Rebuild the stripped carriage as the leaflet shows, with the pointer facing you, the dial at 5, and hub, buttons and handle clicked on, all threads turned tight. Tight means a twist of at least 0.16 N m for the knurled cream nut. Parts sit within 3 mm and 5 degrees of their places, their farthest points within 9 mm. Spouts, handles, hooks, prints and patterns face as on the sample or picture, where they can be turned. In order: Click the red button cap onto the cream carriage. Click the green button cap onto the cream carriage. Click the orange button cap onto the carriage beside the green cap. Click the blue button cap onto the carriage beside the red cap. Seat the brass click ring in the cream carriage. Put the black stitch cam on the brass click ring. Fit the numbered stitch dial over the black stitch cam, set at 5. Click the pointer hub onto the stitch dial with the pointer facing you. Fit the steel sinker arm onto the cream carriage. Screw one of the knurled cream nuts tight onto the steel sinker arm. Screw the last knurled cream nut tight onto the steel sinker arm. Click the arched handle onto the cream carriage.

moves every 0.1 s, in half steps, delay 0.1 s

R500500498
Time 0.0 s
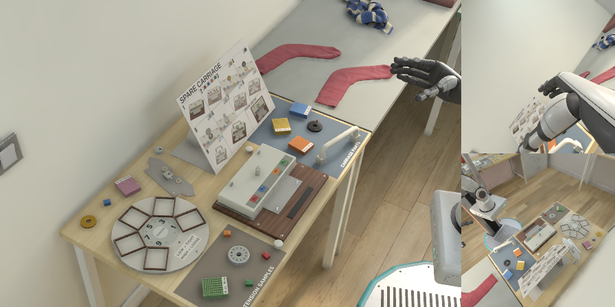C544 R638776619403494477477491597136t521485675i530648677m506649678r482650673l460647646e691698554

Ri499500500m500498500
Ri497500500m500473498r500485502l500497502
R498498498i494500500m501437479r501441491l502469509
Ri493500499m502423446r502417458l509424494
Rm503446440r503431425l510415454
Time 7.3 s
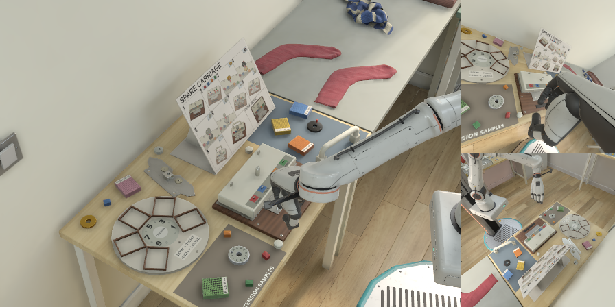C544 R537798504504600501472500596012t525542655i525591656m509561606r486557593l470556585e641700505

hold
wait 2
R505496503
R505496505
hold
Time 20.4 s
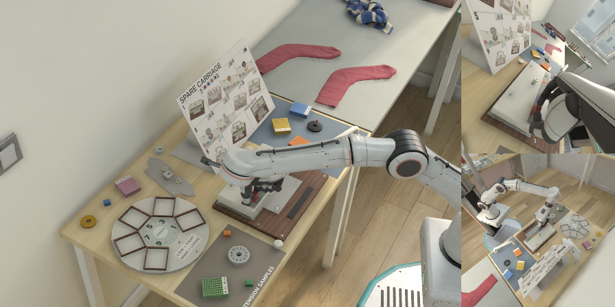C544 R520829547501600503553497584005t525548654i526585656m509564589r486561580l469560573e609755517

R502508500500502500500
R502508502
R502506502
hold
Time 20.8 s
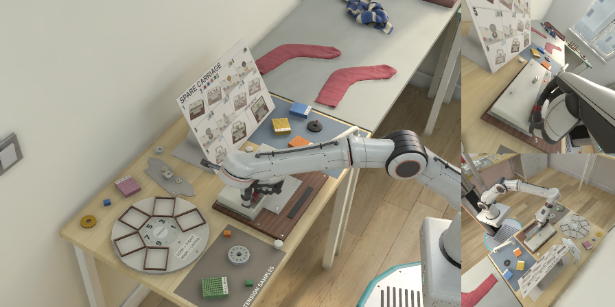C544 R520831547501600503554497584005t525548654i526585656m509564589r486561580l469560573e609756517

hold
Rt500503500i500497499
R500498502t499500500i500499500
Rt500499500i500501500
Rt500498500i500502500
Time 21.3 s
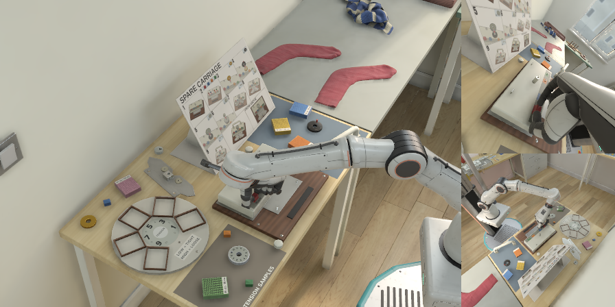C544 R520831547501600503554497584006t524547654i525585656m509564589r486561580l469560573e609756517

Rt501498500i500502500
Rt501497500i500503500
Rt500497500
R502496500t499504500i500497500m500498516r500496514l501496512
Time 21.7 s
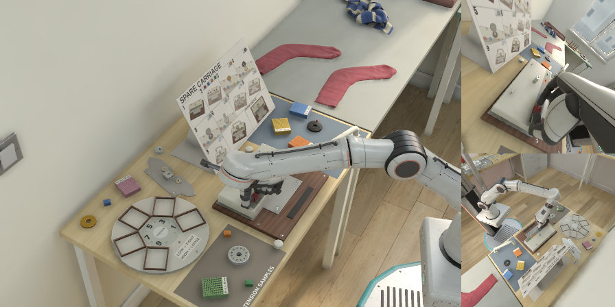C544 R520831547501600503554497584010t525544654i525588656m509564589r486561580l469560573e609756517

R502488500t499506500
R504482499i500496500
R506480499t500499500i500499500
R506486499t501504498i501494497m500500499r500500499l501500499
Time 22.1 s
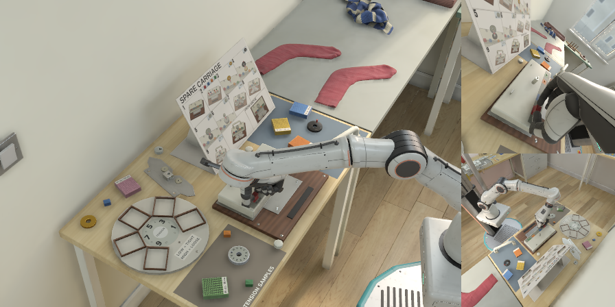C544 R520829547501600503554497584005t524548655i525587657m509561604r486557593l470555584e609755517

R504492501t502510495i502489494m500500495r500500496l501500496
Rt502514494i503487493
Ri502488494m500500495r500500496l501501496
Rt501514494i502487494m500500496r500500496l501501496
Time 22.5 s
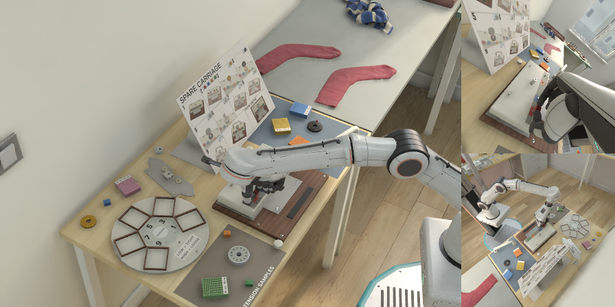C544 R521828547501600503554497584003t525548654i526585656m509562600r486557590l470556581e610755517

Rm500500496r500501496
Rm500500496r500501496l500501497
Rm500500496r500501496l500501497
Rm500500496r500501496l500501497
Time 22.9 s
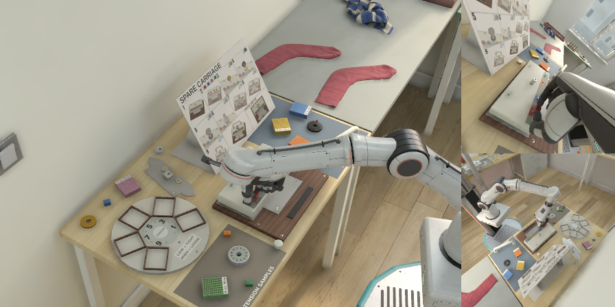C544 R521828547501600503554497584003t524549654i525585656m509562596r486558585l470557577e610755517

R502506500m500501496r500501496l500501497
R502514500
R502520502m500502498r499502498l500501498
R502522502
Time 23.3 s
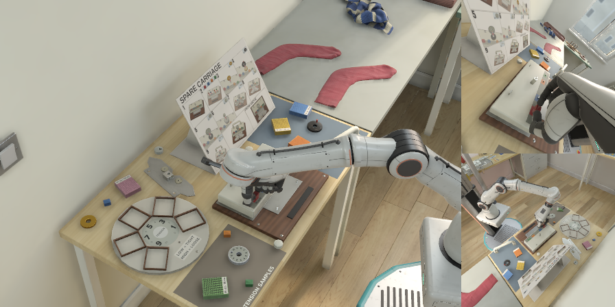C544 R521829547501600503554497584004t524549654i525585656m509563590r486559581l469558573e609755517

R504526499
R504522499
R506520499
R506518499498500498500
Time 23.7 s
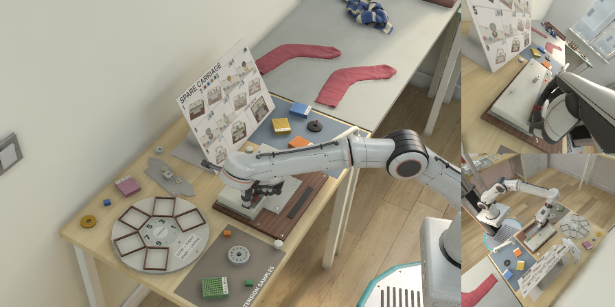C544 R520832547501600503554497584005t525548653i525585656m509564589r486560580l469559572e609755517

hold
R506518499
R506516499t501511497i502490496r500501499
R506506499t500504499i500496499r500501500
R506492499t500499500i500501500r500499500
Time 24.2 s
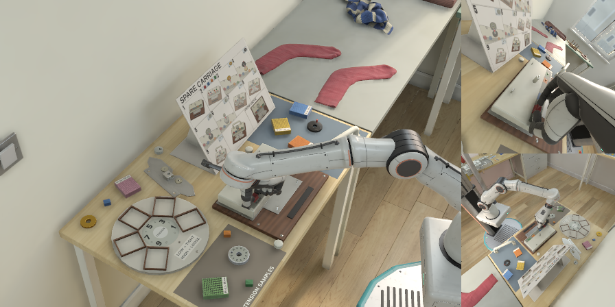C544 R521832547501600502554498584005t525548653i526585655m509564589r486560579l469559572e609755517

R506480499t500498500r500499500
R504468497t500498500i500502500
R503462495500500502500t499497500i499504500m500499502r500500502l500499502
R503466490501498504500t499497501i499504501m500499508r500497504
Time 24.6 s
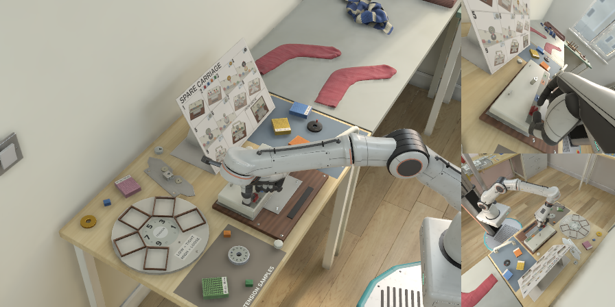C544 R521826546501600502554498584008t525546653i525587656m509564590r486559580l469559572e610754517

R503474467502496512500i499503501m500497510r500498508l500499506
R504484441503492520500t500498501m500499510r500499506l502496506
R504492419504484526500i500501500m500500507r500500504l501498507
R503496407504480526500m500500503r500500503l501499506
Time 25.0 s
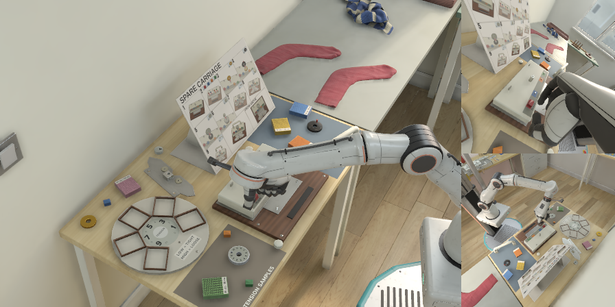C544 R520823535488599504548503588012t524543654i525590657m509561602r486557588l470555580e619745512

R502498401503476518500m500500503r500500503
R500498399501474510500r500500503
R498500399501472506500r500500503l500500501
R495500398500470502500r500500503
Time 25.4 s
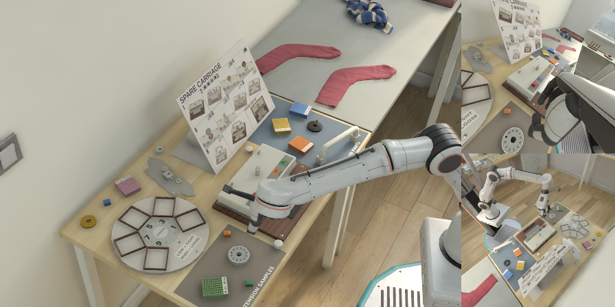C544 R519823512478597502530505595012t524542654i525591656m509561605r486557592l470556584e626740505

R496506400501470494500
R494514402502472488500
R491524410502476484500
R492532416503480479500
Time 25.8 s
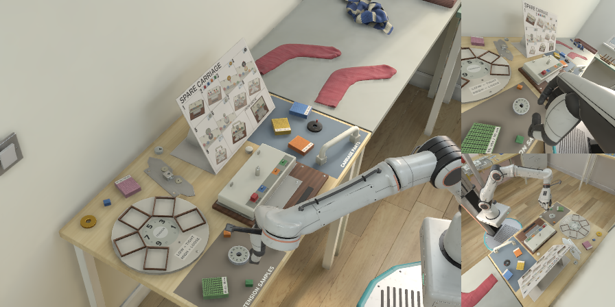C544 R517826491486599501510501600012t524542654i525591656m509561605r486557594l469555584e623745496

R495534434503484481500
R497530450502490484500
R497520468500494488500
R497514478499496492500
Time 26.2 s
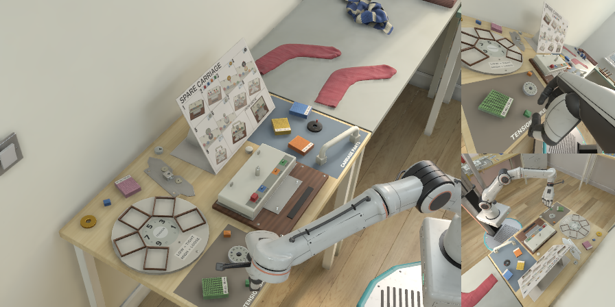C544 R517833479499600503501497600012t524542655i525591656m509561605r486557594l469555584e615757488

R501506490
R502500498
hold
hold
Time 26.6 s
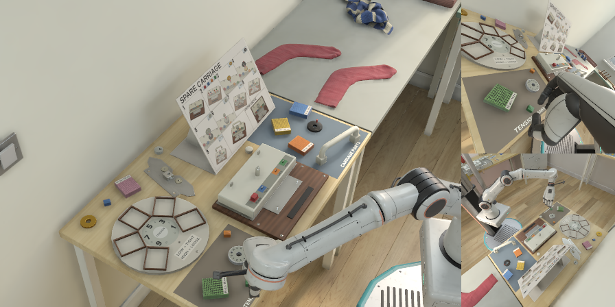C544 R516834477500600502500498600012t524542655i525591656m509561605r486557594l469555584e614758487

hold
hold
hold
R501496504
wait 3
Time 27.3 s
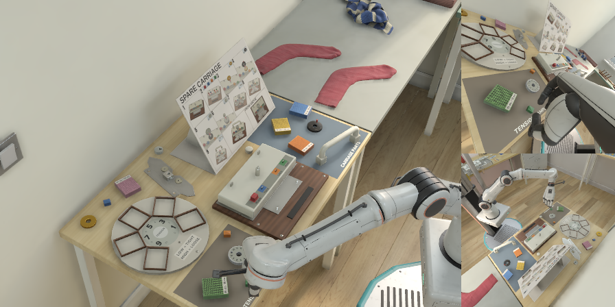C544 R516833477500600502500498600012t524542655i525591656m509561605r486557594l469555584e614758488

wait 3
R500504512
R497512521
R497528519
R499540510502500500500
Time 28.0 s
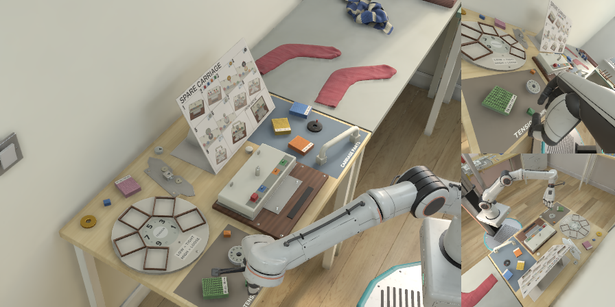C544 R515835480500600502500498600012t524542655i525591656m509561605r486557594l469555584e614758488

R501544504
R502536502
R502526502
R502516500
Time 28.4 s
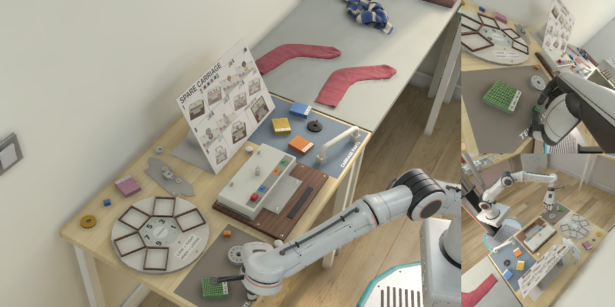C544 R515845481501600503500497600012t524542655i525591656m509561605r486557594l469555584e612760488

R502506500
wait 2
R502502502t500499501
Rt500502501i500498501
Rt500504501i500496501
hold
Rt500504500i500495500
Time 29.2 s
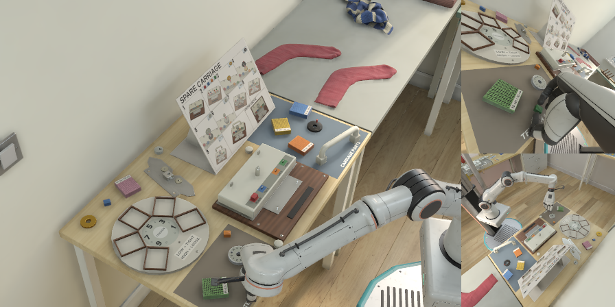C544 R515845481500600503500497600009t524545655i525589656m509561605r486557594l469555584e612760488

Ri500495500
R504502499t500502500
Rt500503500i500496501
Rt500503500i500496501
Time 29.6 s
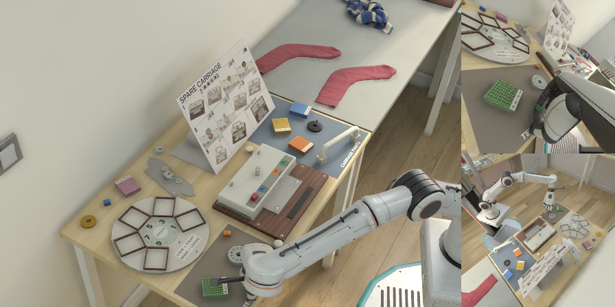C544 R515845481500600503500497600003t524548655i525584656m509561605r486557594l469555584e612760488

Rt500499500i500500501
Rt500501499i500499499m499500499r500500499
Rt501504498i501497498m500500496r500500496l501501497
Rt501505497i501495497m500500495l501501496
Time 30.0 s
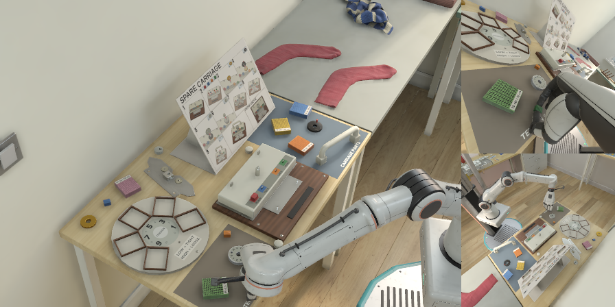C544 R515845481500600503500497600002t524548655i526583656m509561604r486557593l469556584e612760488

Ri501496498m500500495r500500496
R502500502t501505498i501495498m500500495r500500496l501501497
Rm500500496r500500496l501501497
Ri500495499m500500496r500501496l501501497
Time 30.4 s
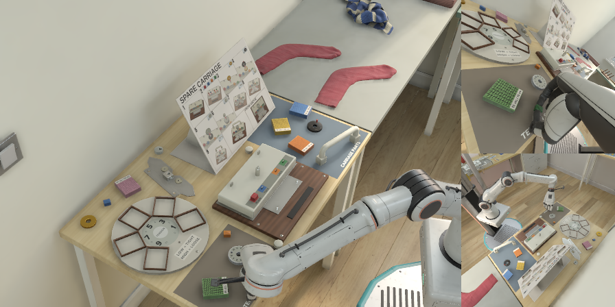C544 R515846481500600503500497600001t524550653i526582655m509562597r486557588l470557579e612761488

Rm500500496r500501496l500501497
R502498502
R505486507498498502500m500501496r499501496l500501497
R507472517499496504500
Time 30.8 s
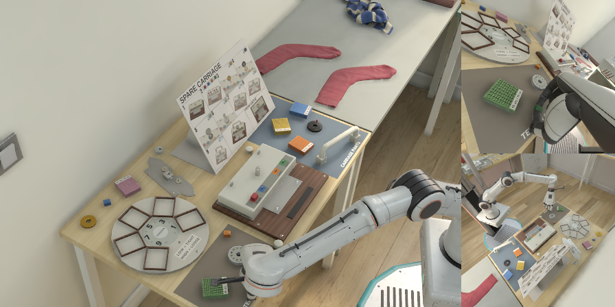C544 R515845481500600503500497600001t524549654i526581656m509562593r486558583l470558576e613759488

R510460539499494510500m500501497r499501497l500501497
R514460559498490514500
R521458578499484518500m500501499r500502499
R525456587501480520500
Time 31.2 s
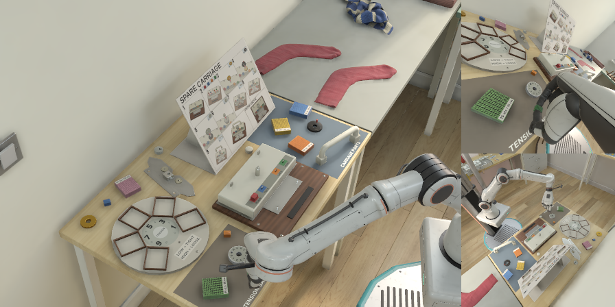C544 R517839488493600502495498600001t524549654i526582656m509563590r486559580l469559573e620749494

R526456595505478520500
R526458599507474519500
R527464605510472515500
R529470605514470510500
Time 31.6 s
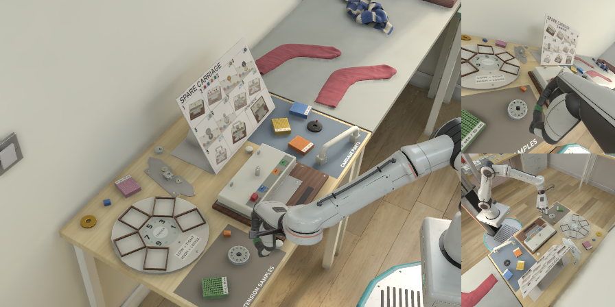C544 R521831508479598501478494597002t524549654i526582656m509564589r486560580l469560572e638732506

R528476607515468506500
R528480607514468502500
R528484611516468498500
R528488609516468498500
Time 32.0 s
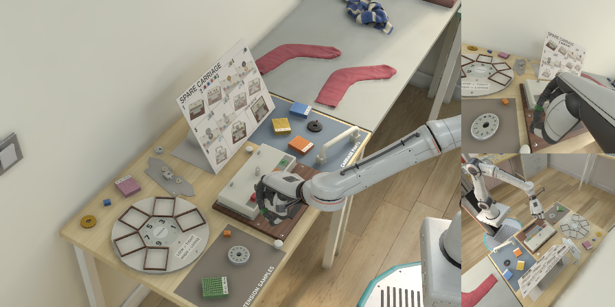C544 R528825533474597504452484587002t524549654i526582656m509564589r486560580l469560572e658724517

R528492609514468496500
R528496609513470494500
R524498600511474490500
R521498588506478487500
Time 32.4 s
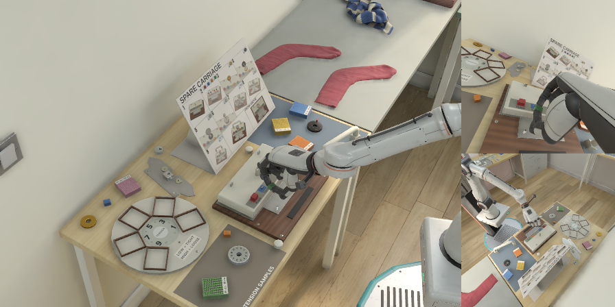C544 R533825553477597506435480573002t524549654i526582656m509564589r486560580l469560572e665722520

R517498576504480487500
R518498572502484488500
R519500564500488488500
R517502560498488488500
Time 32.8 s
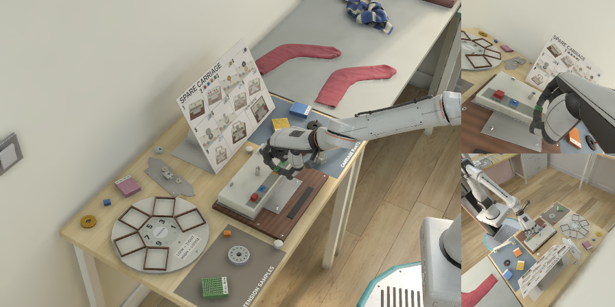C544 R538825572487599505422486560002t524549654i526582656m509564589r486560580l469560572e665722524

R519504560498488488500
R518506556498488488500
R516506544497492490500
R512504529497496494500
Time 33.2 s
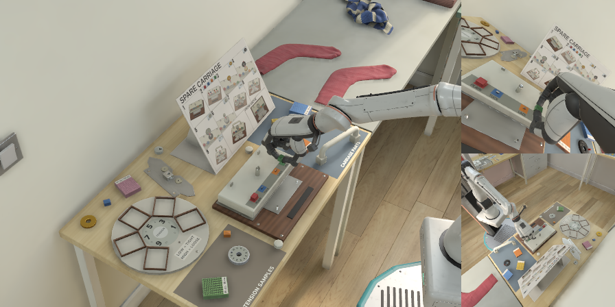C544 R542826583495600503416494554002t524549654i526582656m509564589r486560580l469560572e662723527

R508500513
R503498504
hold
hold
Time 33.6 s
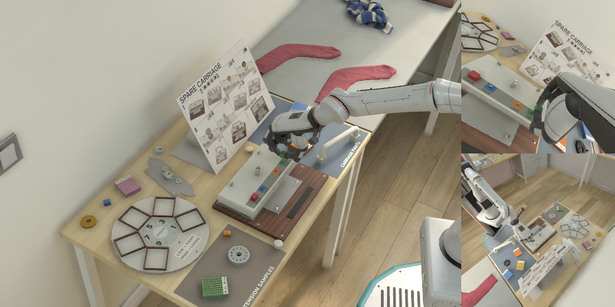C544 R544827587497600501415497553002t524549654i526582656m509564589r486560580l469560572e661724529

hold
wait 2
R504500499
hold
hold
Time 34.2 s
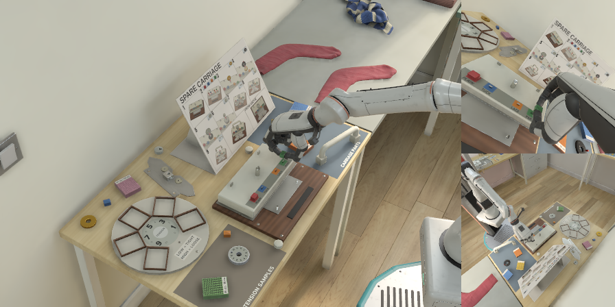C544 R544827587497600501415497553002t524549654i526582656m509564589r486560580l469560572e661724529

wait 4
R502500498
R501502494500504500500
R503506493500506500500
R503508495
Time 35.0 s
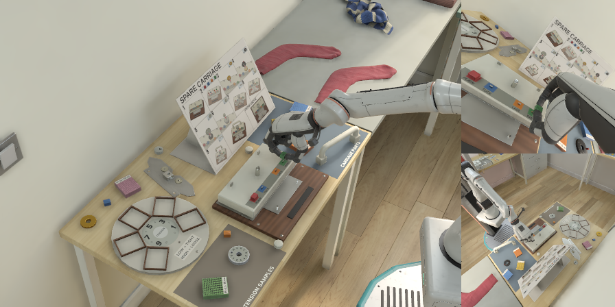C544 R544828586497600501416497554002t524549654i526582656m509564589r486560580l469560572e661724528

R502510498500502500500t501504499i501495497r499501499
R500510500
R502510500
R502510500
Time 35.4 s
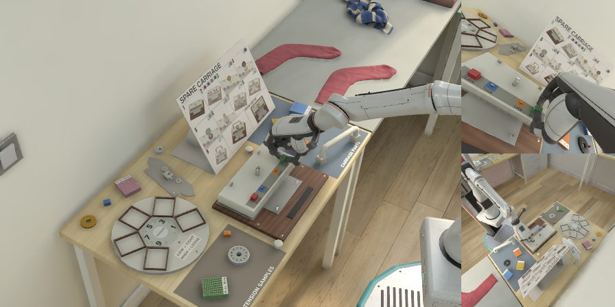C544 R544830586497600501417497556002t525549654i526581656m509564589r485561579l469560572e660724529

R502510500
R502510500
R502508500
hold
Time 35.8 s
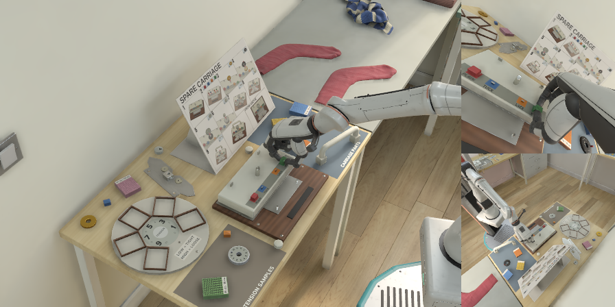C544 R544833586497600501417497555002t525549654i526581655m509564589r485561579l469560572e659724529

R502500500
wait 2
Rt500502499i500498499
R502498500t500499500i500499500l500500501
Ri500501500l500500501
Rt500498500i500502500l501500500
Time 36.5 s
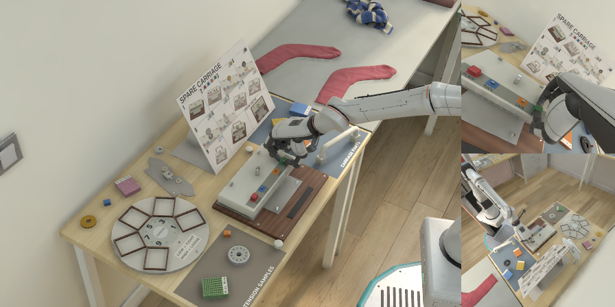C544 R544833586497600501417497556003t525548654i526582656m509564589r485561579l469560572e659724529

Rt500498500i500502500l501500500
Rt500497500i499503500
R502498500500502500500t500498500
Ri499503500m500499505r500499502l500499502
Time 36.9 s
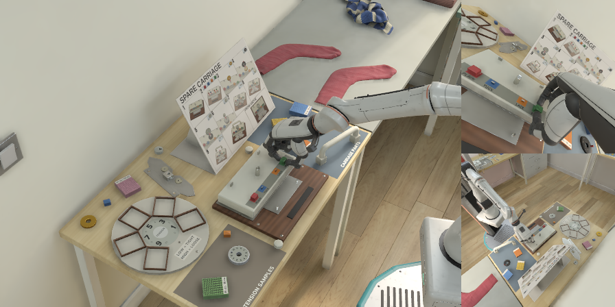C544 R544833586497600501417497556008t524545654i525585656m509564589r485561579l469560572e659724529

R500492500i500502500m500499508
R500484500t500505501i500498501m500499515r501497514l502496512
R502478500t500506501i500496501
R502476500l501498508
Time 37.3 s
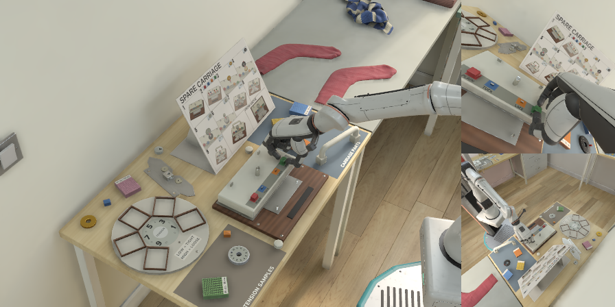C544 R544830586497600501417497556003t524549655i525585657m509562603r486557591l470555583e660724529

R502480502t500504500i501495500
R505488503i501495500
R504496501t500503500i501495500
Rt500504500i500495500
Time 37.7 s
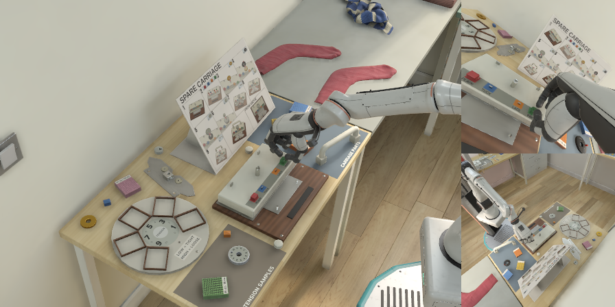C544 R545828586497600501417497556000t524553655i526579657m509562605r486557594l470555585e661723528

Ri500495500
Rt500504500i500496500
R502498500t500505499
R502500500t500503498i501496498m499500500r500500499l500500499
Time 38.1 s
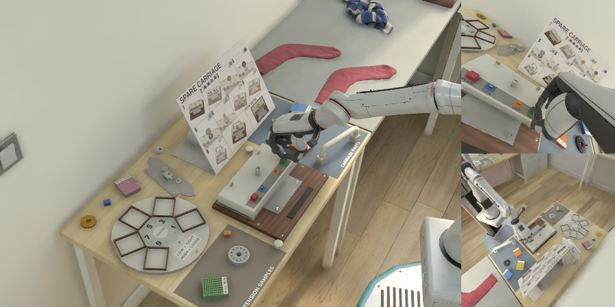C544 R545828586497600501417497556000t524557655i526576658m509562605r486557594l470555585e661723528

R502506500t501508495i502490494m500500496r500500496l501501497
R502514500t501504498i501494497m500499495l502501496
R502520500t500501499i500497499m500500495r500500496l501501496
R502524500i500499500m500500495r499500496l500500496
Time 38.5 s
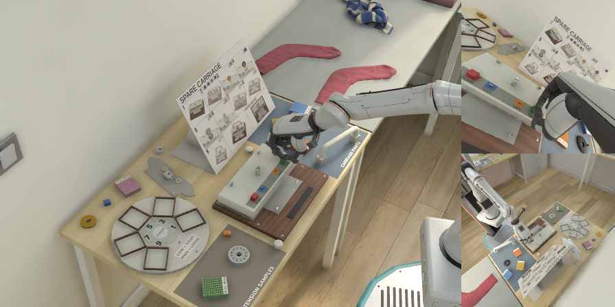C544 R545829586497600502417497556000t524557654i527573656m509562600r486557590l471556581e661724528

R502530500t501506497i501494497m500500496r499501496l500500497
R502534500t502513495i502490495m500500496r500501496l500501497
R502536500t502516494i502488494m500500496r500501496l500501497
Rm500500496r500501496l500501497
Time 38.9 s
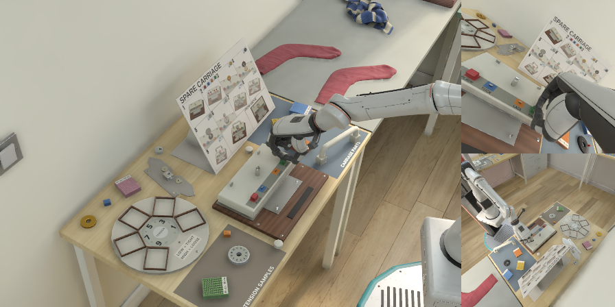C544 R545830586496600502417496556000t525556652i528572654m509562596r486558585l470557577e660724529

R502534498t502515495m500501496r500501497l500501497
Ri499490496m500501497r500501497
R500530500t502514496m500501498
R502518502t502507498i499496498m500500502r499500502l501500502
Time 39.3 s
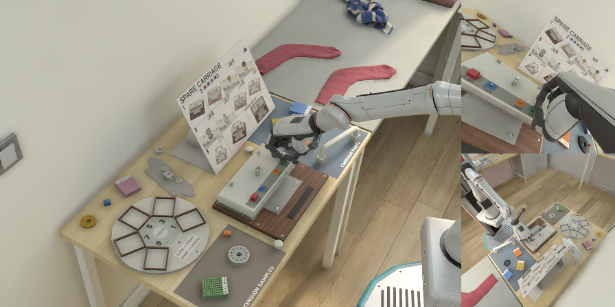C544 R544830586496600502417496556000t523557651i527571653m509563591r486559581l469558573e660724529

R502506502t502495502i498510502m500499507r500497505l500499504
R502494502t502486504i497519503m499499513r500498508l501498509
R502480500t501485504i497518503r500499506l501498508
R497468494502502502500t500487504i498514503m500500507r500500504
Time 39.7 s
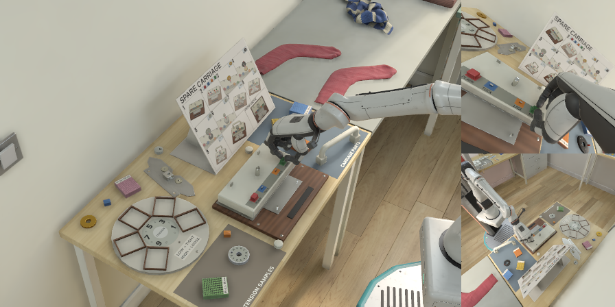C544 R545829586497600501417497556008t525546655i525588656m509562602r486557589l470556582e661724528

R491464483503504506500t500495500i499504501m500500503r500500503
R488460469503510510500t500499499r500500503l500500502
R480454458506516513500t500501499i500499500r500500503
R474454449504520516500
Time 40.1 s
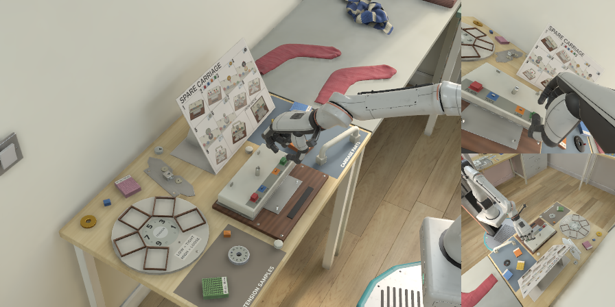C544 R542821582492600504421491561014t524541655i524592657m509562605r486557592l470556584e664723526

R472458445502524516500
R471466441500526516500
R467470436499528518500
R462476433496532517500
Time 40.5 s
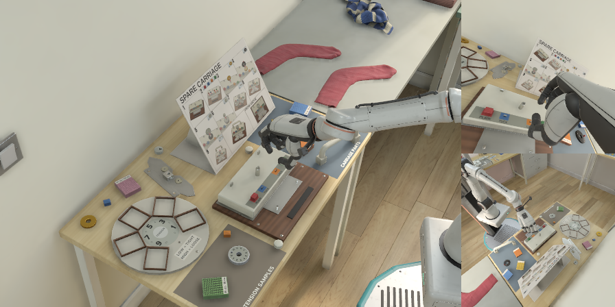C544 R534812568479597508438480576014t524542655i524592657m509562605r486557593l469556585e667722521

R460484431492534511500
R457492429489534506500
R458498433488532504500
R456502432486534502500
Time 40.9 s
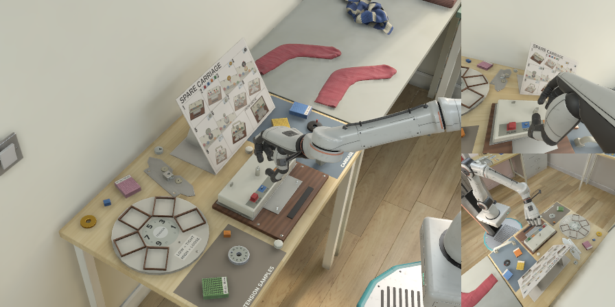C544 R524809553475596508461482590014t524542655i524592657m509562605r486557593l469556585e657724519

R458508433486534502500
R460516433488532498500
R460524435489530494500
R459534437488530488500
